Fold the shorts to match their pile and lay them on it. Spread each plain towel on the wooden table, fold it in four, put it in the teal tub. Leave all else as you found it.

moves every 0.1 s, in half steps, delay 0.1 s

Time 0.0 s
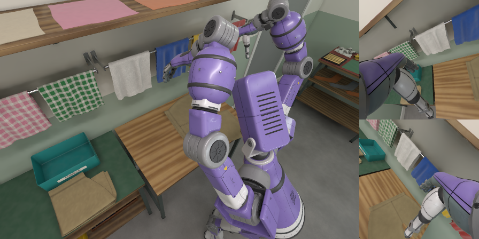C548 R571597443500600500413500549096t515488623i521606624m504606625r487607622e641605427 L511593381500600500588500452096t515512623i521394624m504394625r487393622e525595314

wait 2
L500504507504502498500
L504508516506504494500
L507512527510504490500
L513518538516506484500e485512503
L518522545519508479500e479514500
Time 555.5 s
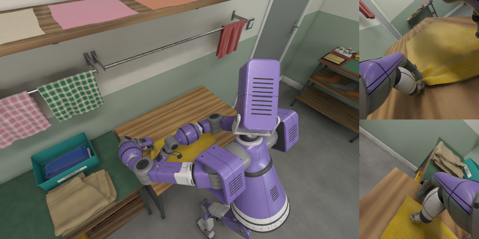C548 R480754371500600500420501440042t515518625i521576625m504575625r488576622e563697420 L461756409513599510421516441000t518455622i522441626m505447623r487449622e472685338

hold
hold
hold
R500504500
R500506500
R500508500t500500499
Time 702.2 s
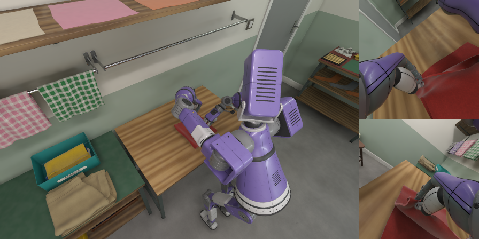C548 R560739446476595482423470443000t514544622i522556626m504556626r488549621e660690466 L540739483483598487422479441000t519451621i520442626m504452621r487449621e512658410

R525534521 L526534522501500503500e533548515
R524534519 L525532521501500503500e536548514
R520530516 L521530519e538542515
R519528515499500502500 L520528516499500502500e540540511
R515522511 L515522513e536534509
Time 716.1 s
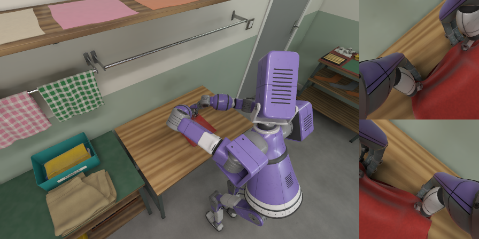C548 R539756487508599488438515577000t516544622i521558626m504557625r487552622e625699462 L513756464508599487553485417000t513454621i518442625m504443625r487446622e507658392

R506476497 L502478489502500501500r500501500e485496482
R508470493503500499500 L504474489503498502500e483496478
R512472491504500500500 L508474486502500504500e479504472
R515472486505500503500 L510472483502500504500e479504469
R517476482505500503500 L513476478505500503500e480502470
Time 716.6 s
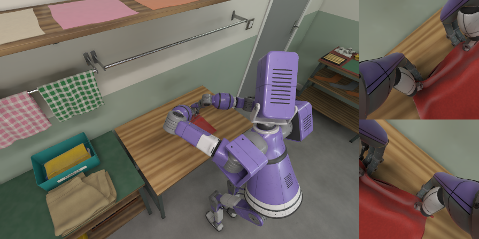C548 R541750485509599490437513577000t517544622i522558626m504557625r487551622e628698464 L514750461507599489554487417000t514455621i520442625m504443625r487447622e502658386

R517480482505500503500 L514482476505500503500e485498475
R516480484 L512484479503500502500
R512486486503502502500 L509488484502500501500
R508490493 L504492489502500501500
R505494499 L501494494
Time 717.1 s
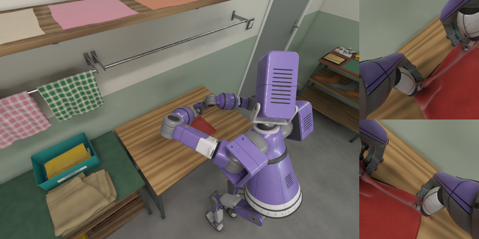C548 R545745480506600494437508577000t517544622i522558626m504557625r487551622e633698465 L518744456505600493554492416000t514454621i520442625m504443625r487447622e498657380

R503496502500500500500
hold
R501500503 L498502499
R502498501
R504496498502500501500 L501498494501498503500
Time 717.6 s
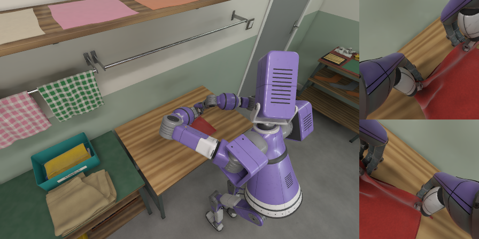C548 R545744480505600494437508577000t517544622i522558626m504557625r487551622e634698465 L518744456504600494554493416000t514454621i520442625m504443625r487447622e498657379

R508492493504500505500 L506494490502498504500
R515488486506500506500 L508490486506500506500
R518486481508502507500 L512488484508500507500
R520484477509502508500 L514486480510500506500
R521482475511500509500 L517486478510500506500t506471484
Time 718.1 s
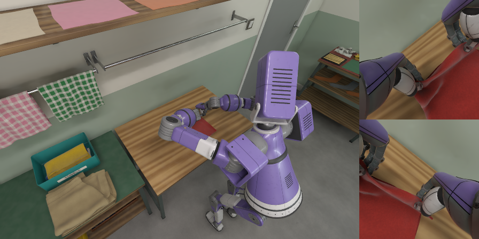C548 R548741476500600499437501578000t517544622i522558626m504557625r487551622e638698465 L521741453500600499555499416000t514454621i520442625m504443625r487447622e497656377

R521484473511500509500 L519488476509500508500i499522490m501512494
R521490473509500508500 L519490476509500508500
R522494471509500508500 L520494474510500506500t505471483m501513494r500501499e494502490
R523498469509500508500t503529484e525506496 L519498472510500506500e497504494
R523498469509500508500e523504497 L519498472509500508500r500501500
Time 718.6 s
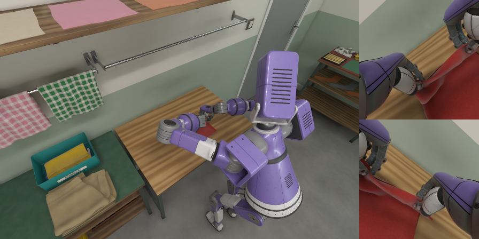C548 R553738469492599509438488577000t517544622i522559626m504557625r487551622e646701464 L526738446494599509554511417000t516454622i524442625m504443626r487448622e495657374

R522500471509500508500 L521500473509500508500
R522504471509500508500 L521504473509500508500
R521506473509500508500m501488494 L520508474510500506500
R520514474510500506500 L517514475510500506500
R520520474510500506500 L517520475509500508500e502542497
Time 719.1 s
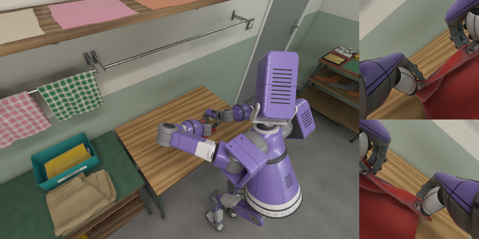C548 R559739461485597518439476576000t517545622i522559626m504558625r487551622e652704461 L531739439487597519553523418000t516454621i524442625m505443626r487448622e494662372

R519524476509500508500 L519526476509500508500e504556493
R516526477509500508500 L516528477510500506500e506548497
R516528477509500508500 L516526477510500506500e507542500
R515524481508500507500 L514522480510500506500e507544492
R511516485506500506500 L511518485507500504500e504540489
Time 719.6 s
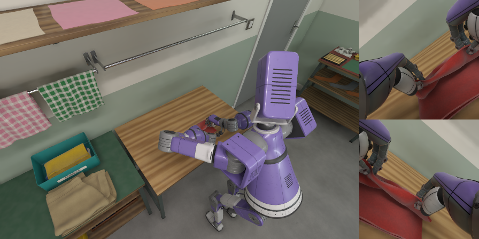C548 R563745455478594527441465573000t517545622i522559626m504558625r487551622e657709457 L535745433481594528551534421000t516454621i524442625m505443626r487448622e495674371

R507512488 L506512490502500504500e503530490
R503506495502500501500 L503506495501500503500
hold
hold
R503502499
R505502496 L501502498
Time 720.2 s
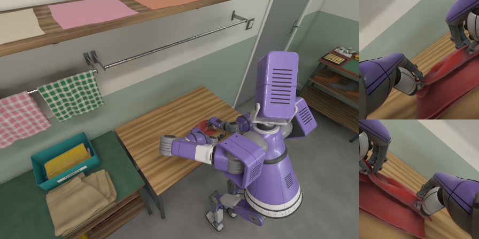C548 R565747453476593529442462572000t517545621i522559626m504558625r487551622e659711455 L536747432479593531550537422000t516453621i524442625m505443626r487448622e496680369

R505502491502500501500 L502502497503500499500
R506502490503502502500
R506502490 L500500496502500501500
R506502490502500501500 L500502496502500501500
R505500491503500502500 L500502496e501512487
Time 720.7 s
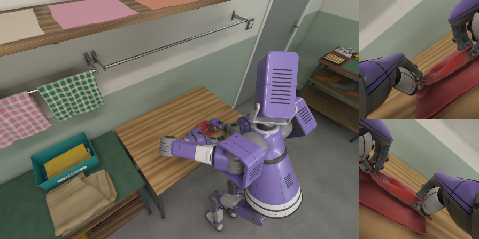C548 R566748451476592531443461572000t517545621i522559626m504558625r487551622e660712453 L536747431479592532550538423000t516453621i524442625m505443626r487448622e496681369

hold
R501500498
hold
hold
R503500499497500498500t503528484 L501498498498500499500
